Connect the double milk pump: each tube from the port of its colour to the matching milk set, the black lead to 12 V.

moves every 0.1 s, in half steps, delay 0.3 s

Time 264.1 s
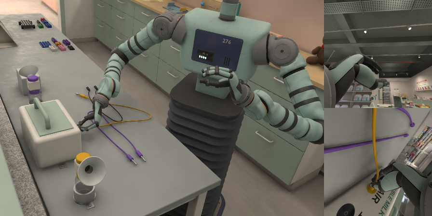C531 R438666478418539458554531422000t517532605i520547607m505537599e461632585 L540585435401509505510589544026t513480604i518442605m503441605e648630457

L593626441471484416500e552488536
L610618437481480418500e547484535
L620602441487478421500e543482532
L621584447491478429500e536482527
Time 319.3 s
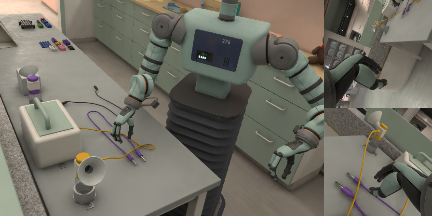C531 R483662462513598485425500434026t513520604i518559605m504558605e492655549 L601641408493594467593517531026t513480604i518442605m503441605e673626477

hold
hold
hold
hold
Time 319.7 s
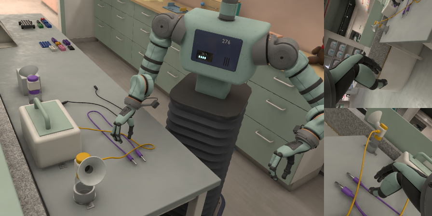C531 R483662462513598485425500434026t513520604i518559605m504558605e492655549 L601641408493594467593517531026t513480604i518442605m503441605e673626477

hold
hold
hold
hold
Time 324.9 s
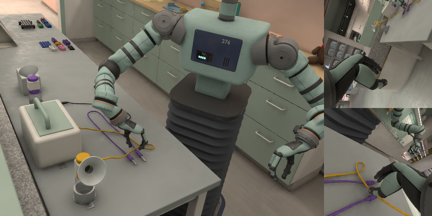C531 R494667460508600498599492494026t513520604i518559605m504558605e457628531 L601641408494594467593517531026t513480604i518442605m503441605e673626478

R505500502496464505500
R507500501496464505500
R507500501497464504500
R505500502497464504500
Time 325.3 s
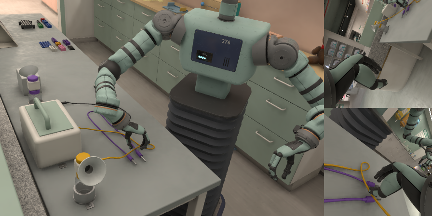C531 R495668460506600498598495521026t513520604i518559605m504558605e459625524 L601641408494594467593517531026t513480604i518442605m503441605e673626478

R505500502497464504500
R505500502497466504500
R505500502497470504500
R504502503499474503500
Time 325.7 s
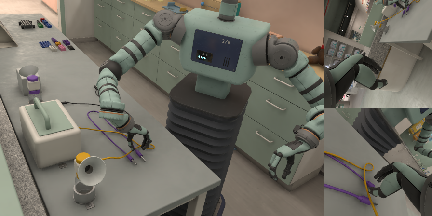C531 R496669459504600497589497545026t513520604i518559605m504558605e460624519 L601641408493594467593517531026t513480604i518442605m503441605e673626478

R501512502498484501500
R501522502498492501500e519516497
R501526502
R499524503
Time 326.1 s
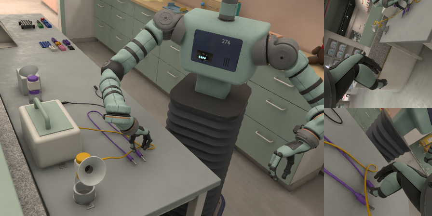C531 R497670459503600497578500563026t513520604i518559605m504558605e463622514 L601641408493594467593517531026t513480604i518442605m503441605e673626478

R499514503
hold
R499502503
hold
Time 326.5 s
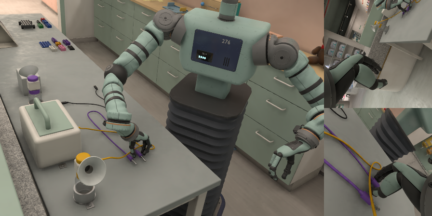C531 R497675459503600496576500565026t513520604i518559605m504558605e466625514 L601641408493594467593517531026t513480604i518442605m503441605e673626478

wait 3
R499500503501500502500
R499500503505502504500
R498498501505502506500
R498498501505502504500i500501501
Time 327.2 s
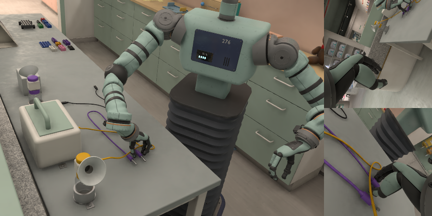C531 R497675459503600497576500565025t513520604i518558605m504558605e467625513 L601641408493594467593517531026t513480604i518442605m503441605e673626478

R499496503505502504500
R499496503505502504500
R501494502505502504500
R501494502505502504500
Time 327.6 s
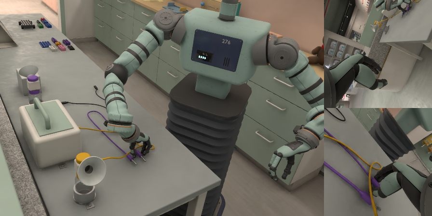C531 R497675459499600501577500564026t512520604i518559605m504558605e467624512 L601641408493594467593517531026t513480604i518442605m503441605e673626478

hold
Ri500499499
hold
hold
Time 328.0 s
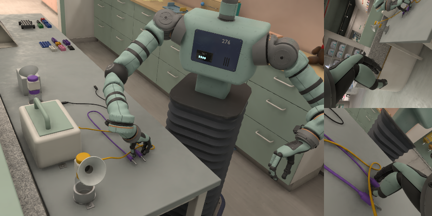C531 R497675459496600504578500563025t512520604i518558605m504558605e467622510 L601641408493594467593517531026t513480604i518442605m503441605e673626478

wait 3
Rt500504500i500496500m500496500
R498496505i500491500
Rt500504500i500496500
Rt500504500i500496500m500496500
Ri500497500m500496500
Rt500503500m500496500
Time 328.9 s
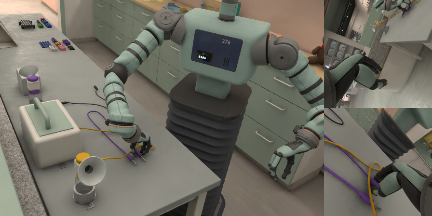C531 R497675460496600504578500563017t513524604i518552605m504555605e467622510 L601641408493594467593517531026t513480604i518442605m503441605e673626478

R499498503t500504500
Rt502519493i499488495m500495498
Rt505536480i499476487m500489494
Rt507541472i499471483m500485492
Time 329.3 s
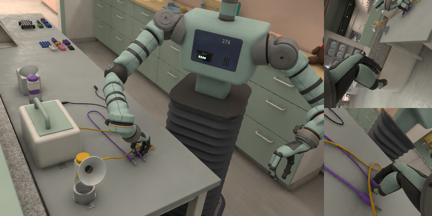C531 R497675460496600504578500563012t513526604i518550605m504551605e467622510 L601641408493594467593517531026t513480604i518442605m503441605e673626478

Rt506537476i499473484m501487493
R500496500t506535478i499473485m502486493
R506488495t504531483i499476488m503488495
R509484491t503523488i499484492m499491496
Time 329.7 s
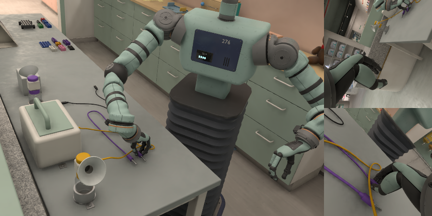C531 R497675460496600504578500563006t513531603i517549605m501549604e467622510 L601641408493594467593517531026t513480604i518442605m503441605e673626478

R509470487t501488505i500507503m499505503
R508456489t501488505
R506448495m500504503
R504444498
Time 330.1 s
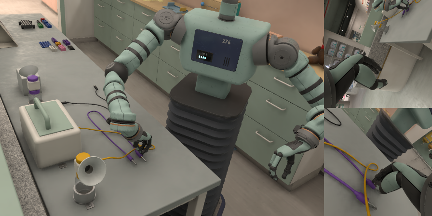C531 R499671458496600504578500563000t511541599i518542603m504545602e467621509 L601641408493594467593517531026t513480604i518442605m503441605e673626478

R504442498
R504444498
R502450499
R502458499
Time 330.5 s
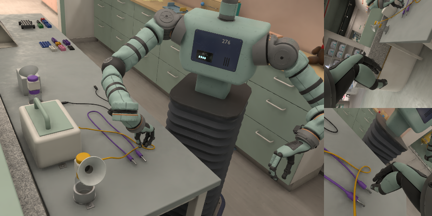C531 R500660456496600504578501563007t512530604i518549605m504549606e465615506 L601641408493594467593517531026t513480604i518442605m503441605e673626478

R500474500
hold
hold
hold
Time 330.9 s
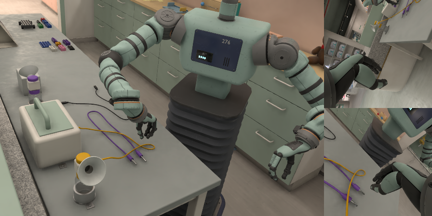C531 R501651455496600504578501563007t513529604i518549605m504549606e463608504 L601641408493594467593517531026t513480604i518442605m503441605e673626478

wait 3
R496514506499500498500t500494501i500506500m500506500
R492536511495502496500t500491501i500510500m500509500
R488554517493502495500t500492500
R488566520492502493500i500505500e507560535
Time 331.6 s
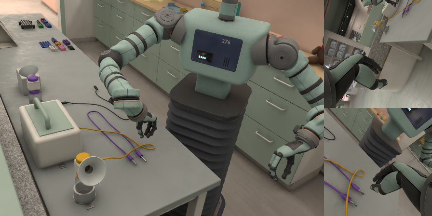C531 R501652455497600504578500563009t512529604i518550605m504550606e463608505 L601641408493594467593517531026t513480604i518442605m503441605e673626478

R488562517492502493500e510556533
R489554514494502496500e511542526
R496542509495500498500t500499500
R498532505497500499500
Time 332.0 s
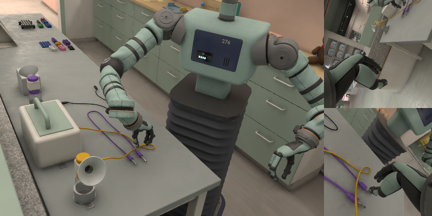C531 R499664458501600500579499561024t512521604i518558605m504558606e463617510 L601641408493594467593517531026t513480604i518442605m503441605e673626478

R499526503
R499522503
R499514503
hold
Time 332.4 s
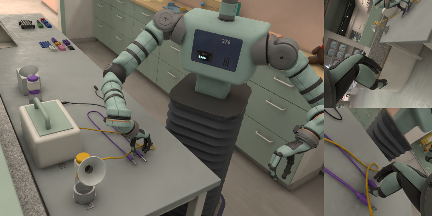C531 R498674459503600497579500561025t512520604i518558605m504558606e466625514 L601641408493594467593517531026t513480604i518442605m503441605e673626478

hold
Ri500501500
hold
Rt501500500m499501499
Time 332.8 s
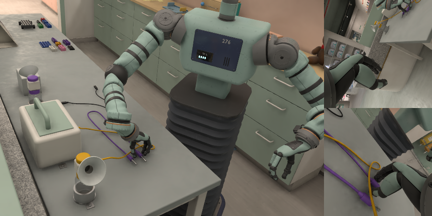C531 R498675459503600497579500561026t512520604i518558605m504558606e467625514 L601641408493594467593518531026t513480604i518442605m503441605e673626478

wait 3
Rt500502500i500499500m500498500
Rt500504500i500493500m500492500
Ri500491500m500491500
Rt500505500i500496500m500496500
Rt500504500i500493499m500496500
Rt500504500i500494499
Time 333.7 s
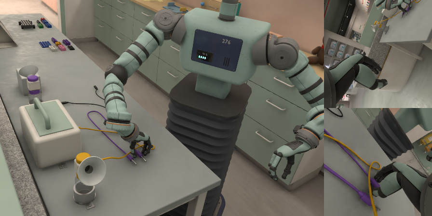C531 R498675459503600497579500561022t512522604i518557605m503555605e467625514 L601641408493594467593518531026t513480604i518442605m503441605e673626478

Rt500504500
Rt501508498i499493498m501498499
Rt503528487i499482492m501491495
Rt507541472i499474485m501484491
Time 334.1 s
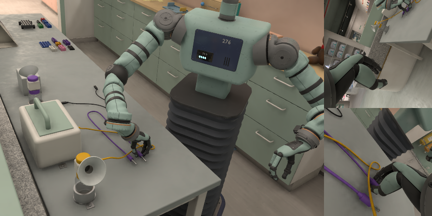C531 R498675459503600497579499561014t513526604i518554606m503550605e467625514 L601641408493594467593518531026t513480604i518442605m503441605e673626477

R500502504t507541471i499474485m501484491
Rt507541471i498473485m501482491
R502500504t507540472i499474485
R505492497t506537475i499476487m503485492
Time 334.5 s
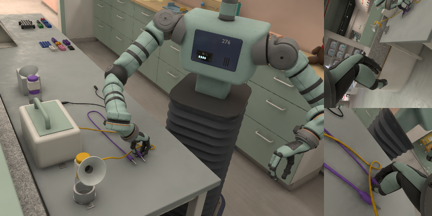C531 R498676459502600497579500561007t513530603i517549604m503550604e467626514 L601641408493594467593517531026t513480604i518442605m503441605e673626478

R509482491t504533481i499480490m502488494
R510472488t502527486i499484493m500490495
R508466489t501523489i499486495m497491496
R506458495t500521491i499488495
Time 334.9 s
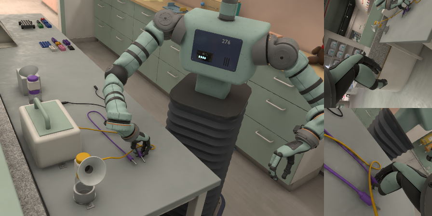C531 R498675458503600497579500561007t514530603i518549604m506549605e467625513 L601641408493594467593517531026t513480604i518442605m503441605e673626478

R504452498t500518493i500489496
R502450499t499516494i499489496m500492497
R504450498i499490497
R503450496
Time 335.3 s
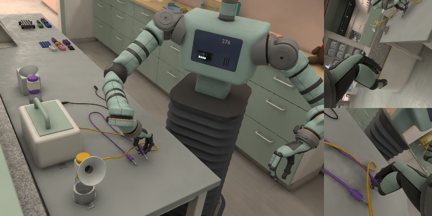C531 R500668456502600497579500561008t514530603i518551605m504550605e466622511 L601641408493594467593517531026t513480604i518442605m503441605e673626478

R503452496t500518492i500490496
R502458499i500490496
R502464499
R501480502t501522491i499488495m501491496
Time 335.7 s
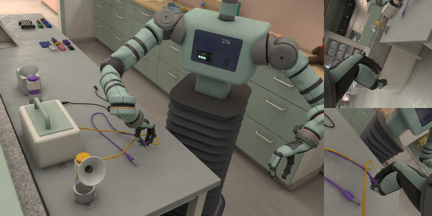C531 R501656455502600497579500561008t513529604i517550605m503549605e462614508 L601641408493594467593517531026t513480604i518442605m503441605e673626478

R499492503t502525489i499485494m501490495
Rt502526488i499485493m501489494
R499498503t502527487i499484493m501488494
Rt501526488
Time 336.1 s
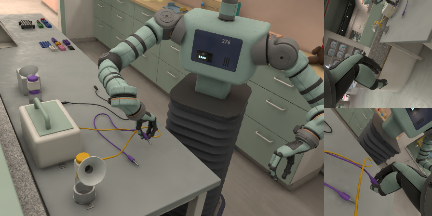C531 R501651454502600497579500561008t513529603i518550605m503549605e461611507 L601641408493594467593517531026t513480604i518442605m503441605e673626478

hold
Rt501525489i501485494m500489495
hold
Rt501523490i500487495m500490495
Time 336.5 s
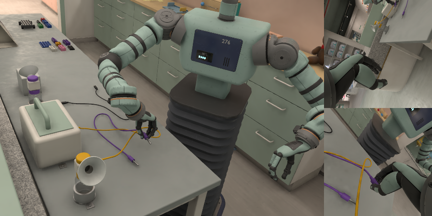C531 R501651454503600497579500561008t513529604i516550605m504549605e461611507 L601641408493594467593517531026t513480604i518442605m503441605e673626478

Rt500522491i498489496m501490495
Rt500520493i498491497m501491496
Rt500518493
Rt500516494i499492497m500492496
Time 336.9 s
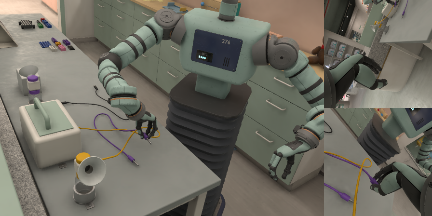C531 R501651454503600497579500561008t513529604i519549605m503549605e461611507 L601641408493594467593517531026t513480604i518442605m503441605e673626478

R493494508501508502500t499514495i499493498m500493497
R485492514500516504500t499513496i499494498
R477490521500522504500
R472488525501528506500e473508539
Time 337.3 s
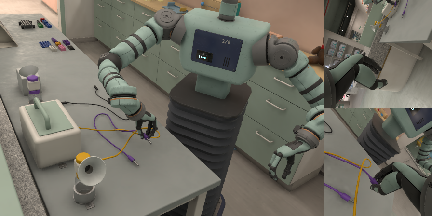C531 R501651454503600497579500561008t513529604i518550605m504549605e461611507 L601641408493594467593517531026t513480604i518442605m503441605e673626478

R468488530502534508500t500513496
R466488531502536508500t500512496i500495498
R466486531503536505500
R468488530504536507500t500511496i500496498
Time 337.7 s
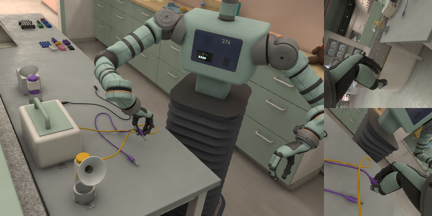C531 R497649458498600497588503547009t512528604i517550605m504549605e456612514 L601641408493594467593518531026t513480604i518442605m503441605e673626478

R467490528502536508500t500513495i500495498
R466494526502536508500t500516494i500493497m500492496
R466502522502536508500t501521491i500489496m500490495
R467510515502536508500t502525489i499486495m501489495
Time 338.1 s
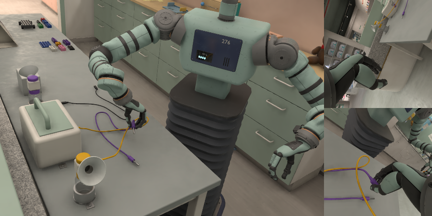C531 R488647465491600501598509518009t513528604i518550605m504549605e447611527 L601641408493594467593517531026t513480604i518442605m503441605e673626478

R469516509504536507500t502527487i499485494m501488494
R468520507502536508500
R468524507502536508500t502525488i499486494
R468524507502536508500t501523490i498488495m501489495e500514527
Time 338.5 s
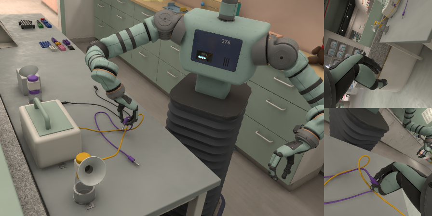C531 R482648469486599505599514493008t513529604i518550605m503549605e444610534 L601641408493594467593517531026t513480604i518442605m503441605e673626478

R470524506502536508500t501520492i498490496m501490495
R470524506500536509500t500518493i499491497m501491496
R470526506501534511500t500515494i500492497m500492496
R468524507503534510500t500514495i500493498
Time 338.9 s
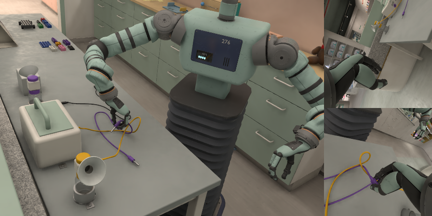C531 R474653470483598511592520467008t513529604i518550605m503549605e443612541 L601641408493594467593517531026t513480604i518442605m503441605e673626478

R468522507502536508500t500513496i500494498
R468522503500534509500t500515494i500493497
R462522492501526506500t500517494i500492497
R455518482500518504500t500518493m501492496
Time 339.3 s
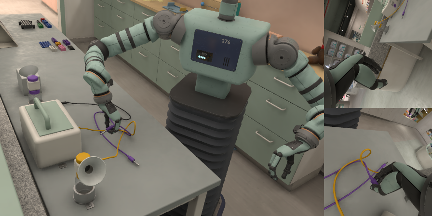C531 R466660472480596519576528441008t513529604i518550605m503549605e443613547 L601641408493594467593517531026t513480604i518442605m503441605e673626478

R458512479t501523491i499488496m501490496
R468506481t501524489i499487495m501489495
R483500488t501524489
R495498498t501522490i498488495
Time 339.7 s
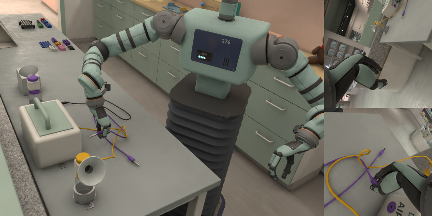C531 R459665470480595523564531429008t513529604i518550605m503549605e443614547 L601641408493594467593517531026t513480604i518442605m503441605e673626478

Rt501520492i498490496
Rt500518493i498491497m500490495
Rt500516494i500492497
Rt500515495i500493498m500491496
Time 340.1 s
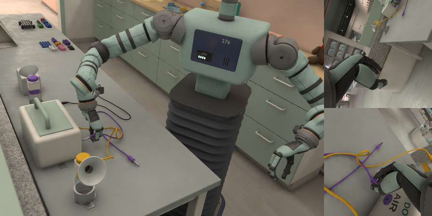C531 R454666467480595523563531429008t513529604i518550605m504549605e444615544 L601641408494594467593517531026t513480604i518442605m503441605e673626478

Rt500513495m500492496
Ri499494498
Rt499512496i499495498m501493497
Rt499514495i500494498
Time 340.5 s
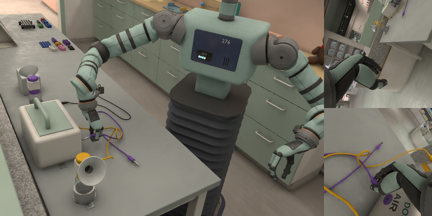C531 R454666467480595523563531429008t513529604i518550605m503549605e444615544 L601641408494594467593517531026t513480604i518442605m503441605e673626478

Rt500519493i500490497m501491496
R500496500499500503500t501521492i500489496m501490495
R497496499496500505500i499489496
R497498499494498505500t500519492i499490496
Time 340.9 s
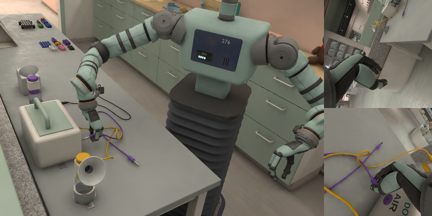C531 R454666467480595523563531429009t513528604i518550605m503549605e444615544 L601641408494594467593517531026t513480604i518442605m503441605e673626478

R497498499496498506500t500518493i499492497
R497498499496498506500t500516494i499493497m500491496
R497498499495498507500
R497498499495500507500t500515495i499493498
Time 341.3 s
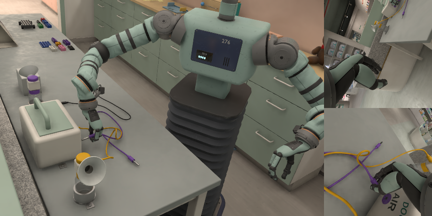C531 R453666466476595520563531428008t513529604i519550605m504549605e444615545 L601641408494594467593517531026t513480604i518442605m503441605e673626478

R497498499496500506500t500515494
R497498499496498506500t500516494
R496496497496498505500
R494496496497500504500t500515495
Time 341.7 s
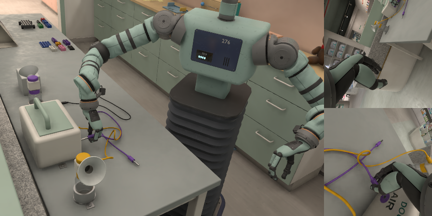C531 R452666465471594517561532428008t513529604i518550605m503549605e444615546 L601641408494594467593517531026t513480604i518442605m503441605e673626478

R491498496t499514495
R490498494i500493497m501492496
R491496496t499513496i500494498
R495496498i500495498
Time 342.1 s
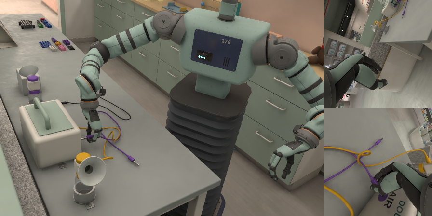C531 R451666465468594515561532428008t513529604i518550605m503549605e444615546 L601641408494594467593517531026t513480604i518442605m503441605e673626478

Rt500515495i499494498
R499498503
hold
hold
